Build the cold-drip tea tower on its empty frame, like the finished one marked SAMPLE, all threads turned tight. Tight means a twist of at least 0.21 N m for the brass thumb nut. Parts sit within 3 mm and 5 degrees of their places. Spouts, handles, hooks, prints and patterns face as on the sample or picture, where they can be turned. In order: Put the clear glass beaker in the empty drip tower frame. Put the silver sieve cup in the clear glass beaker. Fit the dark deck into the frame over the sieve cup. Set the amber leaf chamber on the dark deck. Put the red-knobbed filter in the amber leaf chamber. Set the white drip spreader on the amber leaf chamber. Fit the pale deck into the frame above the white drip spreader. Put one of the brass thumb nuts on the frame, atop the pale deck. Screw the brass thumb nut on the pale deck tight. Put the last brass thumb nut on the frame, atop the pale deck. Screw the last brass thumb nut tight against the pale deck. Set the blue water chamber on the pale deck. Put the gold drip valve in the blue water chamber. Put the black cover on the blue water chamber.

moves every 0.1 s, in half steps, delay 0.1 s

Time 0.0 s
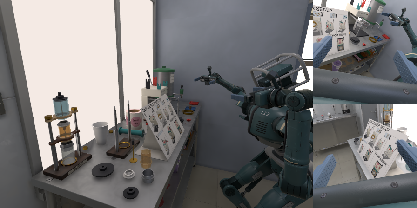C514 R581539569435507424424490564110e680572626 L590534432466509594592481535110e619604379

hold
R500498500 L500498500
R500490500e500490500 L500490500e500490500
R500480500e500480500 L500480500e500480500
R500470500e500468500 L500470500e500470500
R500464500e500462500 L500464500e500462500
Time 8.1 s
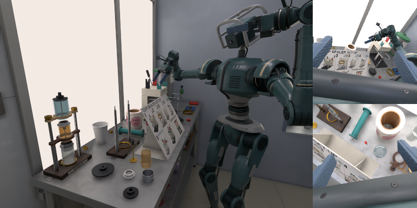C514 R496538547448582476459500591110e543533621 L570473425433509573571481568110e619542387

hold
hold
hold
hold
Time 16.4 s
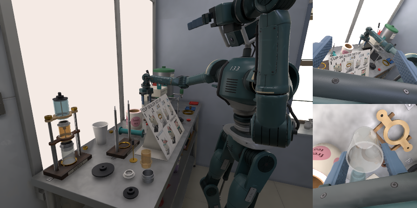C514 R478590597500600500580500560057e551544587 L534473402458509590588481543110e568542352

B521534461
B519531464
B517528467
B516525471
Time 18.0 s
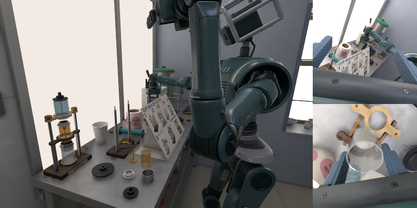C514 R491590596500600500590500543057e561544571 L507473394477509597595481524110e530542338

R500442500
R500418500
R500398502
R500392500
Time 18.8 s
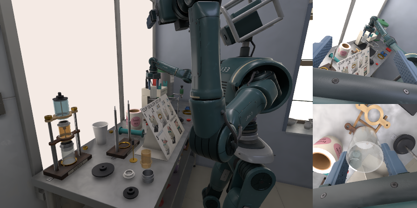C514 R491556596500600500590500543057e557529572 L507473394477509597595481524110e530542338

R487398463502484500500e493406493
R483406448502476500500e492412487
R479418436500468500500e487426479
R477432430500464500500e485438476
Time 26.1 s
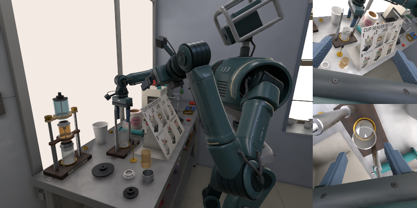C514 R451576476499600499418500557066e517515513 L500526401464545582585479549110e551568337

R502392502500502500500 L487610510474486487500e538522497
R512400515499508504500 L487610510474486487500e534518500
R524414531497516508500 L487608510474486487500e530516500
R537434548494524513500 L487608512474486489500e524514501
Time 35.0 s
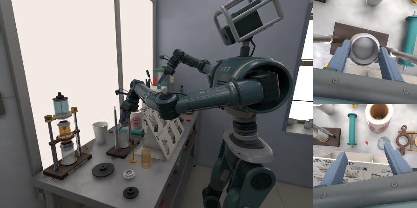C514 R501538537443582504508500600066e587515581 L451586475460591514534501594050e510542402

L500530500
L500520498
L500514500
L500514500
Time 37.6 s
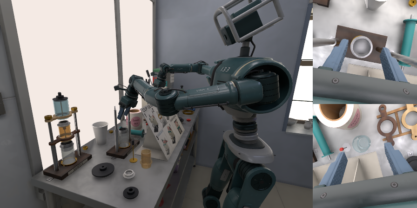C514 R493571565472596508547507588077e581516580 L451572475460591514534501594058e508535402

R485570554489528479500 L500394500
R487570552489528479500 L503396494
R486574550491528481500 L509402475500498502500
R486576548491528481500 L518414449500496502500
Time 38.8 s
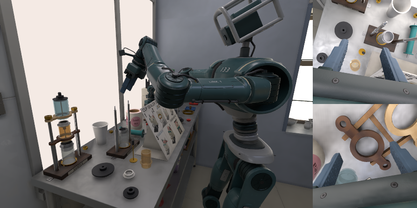C514 R488612585500600500577500564085e554527571 L465535435452587511524501597058e511520364

L537500398501490504500e542508406
L537504396501492504500
L537502396503492504500
L537504396501492504500
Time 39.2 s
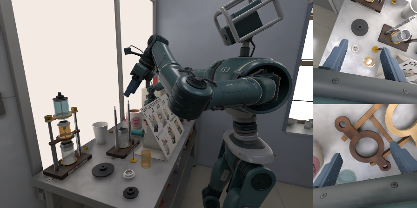C514 R488612585500600500577500564085e554527571 L472534416448585509518501598058e518521349

L537506398501492504500
L535508399501492504500
L537508398501492504500
L537510398501492504500
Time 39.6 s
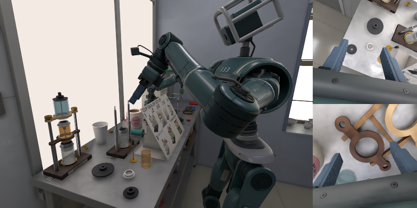C514 R488612585500600500577500564085e554527571 L480536394445583507513500599058e533524331

L534510407500494502500
L529508417500496502500
L522506439
L513506462
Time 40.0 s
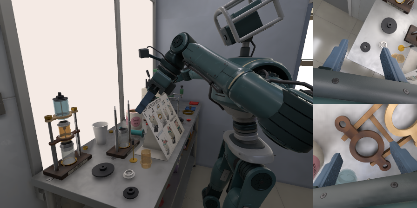C514 R488612585500600500577500564085e554527571 L487538374443582505509500600058e560523316

L506504483
hold
hold
hold
R502506498
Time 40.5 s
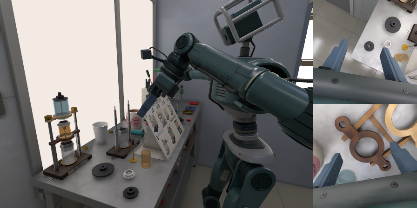C514 R488612585500600500577500564085e554527571 L488538372443582505509500600058e563522315

R505516493
R509530491
R511540491
R507540493
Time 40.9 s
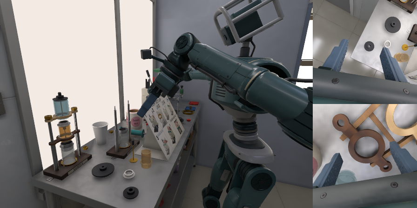C514 R489615584500600500577500564085e555528571 L488538372443582505509500600058e562522315

R503534496
R500522498
R500514498
R500506500
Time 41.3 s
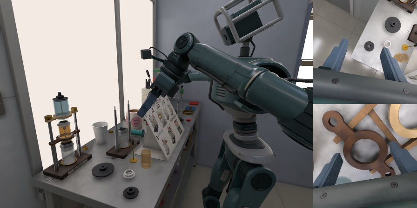C514 R490622583500600500577500564085e553531570 L488538372443582505509500600058e562522315

hold
hold
R500500500500502500482
hold
hold
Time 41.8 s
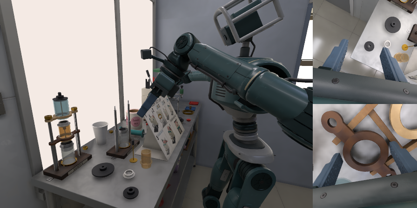C514 R490623583500600500577500564084e553531570 L488538372443582505509500600058e562522315

hold
hold
hold
R500500500500500500490
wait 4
R500488500
R500472500
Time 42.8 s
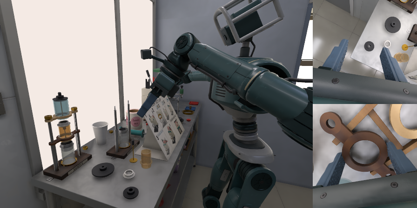C514 R489623583500600500577500563074e553531570 L488538372443582505509500600058e562522315

R500448502
R500430500
R500410500500498500500
R497398494
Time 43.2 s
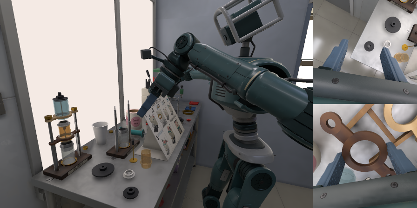C514 R490611583500600500577500564074e557527572 L488538372443582505509500600058e562522315

R491396481500492500500e513456506
R487400465500484500500
R483408450500476498500
R480414440500470498500
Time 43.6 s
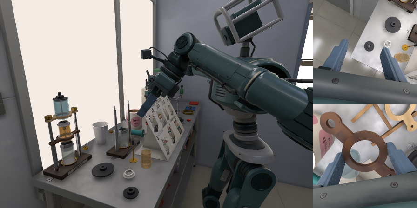C514 R488590578499600500572501570074e561518574 L488538372443582505509500600058e562522315

R475420431500466500500
R474426427500464500500
R474430423500462498500
R473434421500462498500
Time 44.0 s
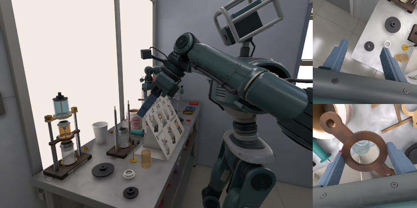C514 R482571561500600500549500587074e556511571 L488538372443582505509500600058e562522315

R471436419500462500500
R471440417498464500500e459468467
R471442415498464500500
R470444413500464500500
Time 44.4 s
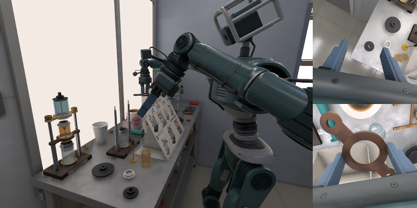C514 R476558544500600499523501597074e548504564 L488538372443582505509500600058e562522315

R470446411500462500500
R468448409500462500500
R468452409500462500500
R468456409500464500500
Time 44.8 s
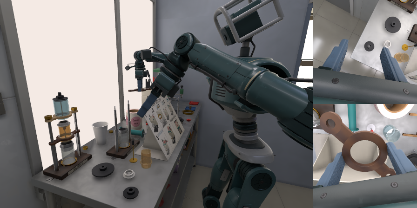C514 R470548527500600500499500600074e540501556 L488538372443582505509500600058e562522315

R467458405500464500500
R467462405500462500500
R465466404500462500500
R465470404500464500500
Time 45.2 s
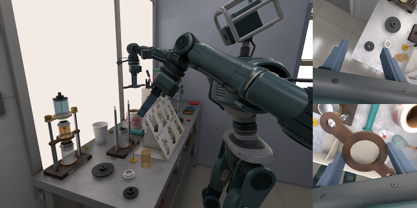C514 R462539505500600500469500595074e528496537 L488538372443582505509500600058e562522315

R467476401500464500500
R467482399498464500500
R464496398498466500500
R465512404500470500500
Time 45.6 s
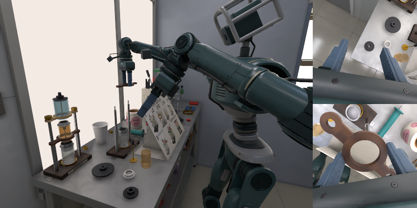C514 R455535484501600499445501584074e521496514 L488538372443582505509500600058e562522315

R471534421500478502500
R481548444500486502500
R488546471
R494534489
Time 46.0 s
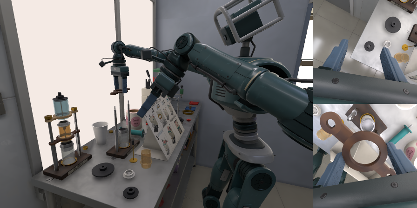C514 R450544471501600500436501577074e518502499 L488538372443582505509500600058e562522315

R498518498
R500506502500500500500
hold
hold
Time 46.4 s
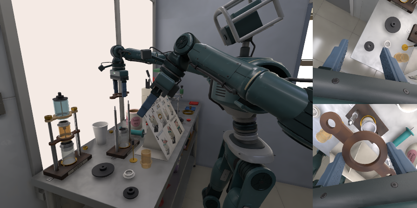C514 R450546471500600500436501577074e518503500 L488538372443582505509500600058e562522315

R501506508
R502512516
R505522522
R505530522498500502500
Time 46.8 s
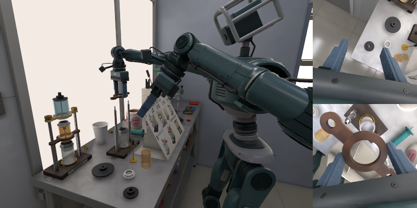C514 R451548473500600500436500577074e518504505 L488538372443582505509500600058e562522315

R504534516
R501532508500502500500
R500524502
R500518500
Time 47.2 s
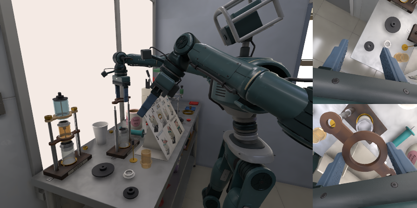C514 R451554476500600499436500577074e518506510 L488538372443582505509500600058e562522315

R500512500e503498504
R500512500
R500512500
R502516498
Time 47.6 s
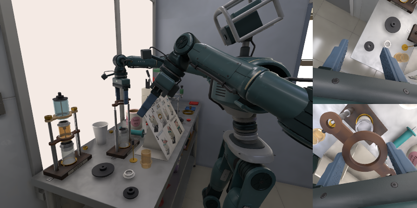C514 R451557476500600499437500577074e518506510 L488538372443582505509500600058e562522315

R500516500
R500514500
R500508500
hold
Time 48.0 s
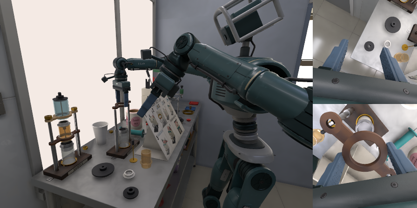C514 R451560475500600500437500577074e517508511 L488538372443582505509500600058e563522315

hold
R498502502
R498504502
R498508502498500502500
R500510500
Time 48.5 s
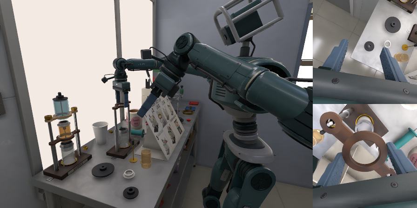C514 R451561476500600499437500577074e517508511 L488538372443582505509500600058e563522315

R500512500500500500500
R500512500
R500510500
R500508500
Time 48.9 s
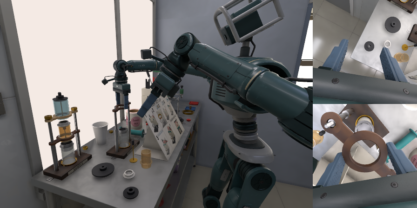C514 R451563476499600499437500577074e517509512 L488538372443582505509500600058e563522315

hold
hold
hold
R500512502
R500524502
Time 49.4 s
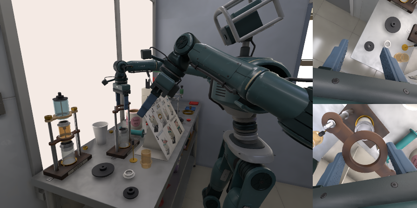C514 R451564476499600499437500578074e517510512 L488538372443582505509500600058e563522315

R500536502
R500544500
R500548500
R500548500
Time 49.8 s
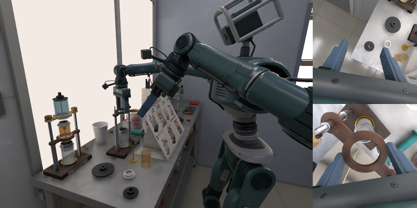C514 R451572476499600499437500578074e517514513 L488538372443582505509500600058e563522315

R500548500
R500546500
R500546500
R500544500
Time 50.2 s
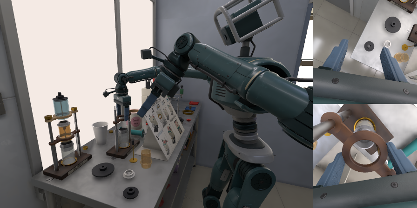C514 R451580476499600499437500578074e516518513 L488538372443582505509500600058e563522315

R500536500
R500524500
R500516500
R500510500
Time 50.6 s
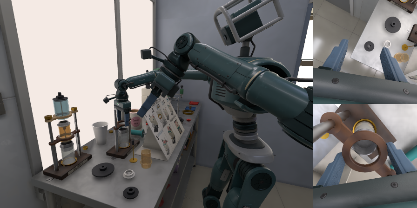C514 R451588476499600499437500578074e516521512 L488538372443582505509500600058e562522315

hold
hold
R500502500500498500510 L499508508
R500500500 L499516520
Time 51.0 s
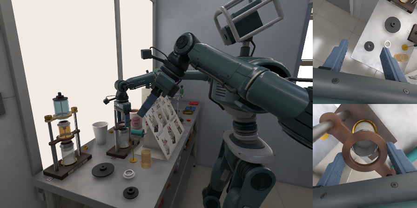C514 R451589476499600499437500578074e516522512 L488538372443582505509500600058e563522315

L497530541500506498500
R500496500 L498544559497512496500
R500486500 L499558571497520496500
R500470500 L498564579497528496500
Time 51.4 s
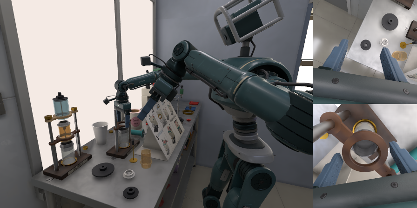C514 R451589476499600499437500577084e516521512 L488545382444583507514501599058e554526318

R500444500 L499568583497532494500
R500422500 L501568583497532492515
R498402500 L501568581497530494500
R500394502 L499570581497530494500
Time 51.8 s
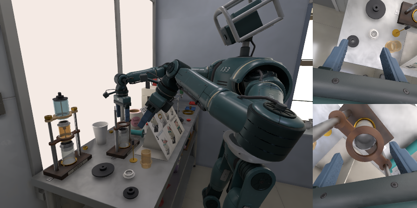C514 R451578476499600499437500577084e516516513 L488558397450585516534502594058e546531322

R505394505500502502500 L498572579497530494500
R512402515499506504500 L498572577497530494500
R529418535497514510500 L500570575497530494500
R544434557494522517500 L499572573497530494500
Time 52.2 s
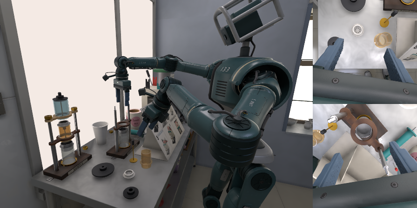C514 R452556477497600499438499578084e518505515 L487573414458587525553502585073e536540331

R556450571493528521500e559454627 L499574571497530494500e468532545
R562460575491530521500 L499576567497530494500
R564470576491530521500 L497574555497524494500
R565476578493530523500 L496570543497518496500
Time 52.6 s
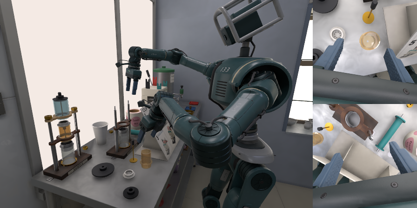C514 R465543492480598496456495590084e534495546 L487591430470590531572501569073e528549343

R565482580493530523500 L496554529500510498500
R567486580493530521500 L496534515
R567488582493530521500 L497518504
R567490582493530523500
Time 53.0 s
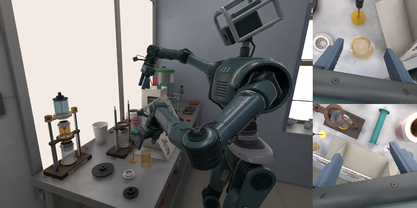C514 R478540509463593497478494597084e553497566 L486601435473591533577500564073e527553347

R567492582493528523500
R565494582493528521500
R563496580494526519500
R560498573496520515500
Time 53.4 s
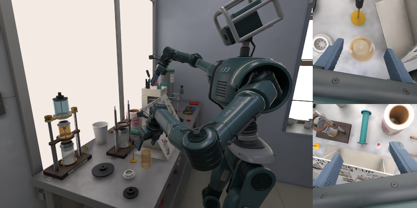C514 R491538524449586501497498600084e570505576 L486601435473591533577500564073e527553347

R546500555497512508500
R529500535
R512500517500502500500
hold
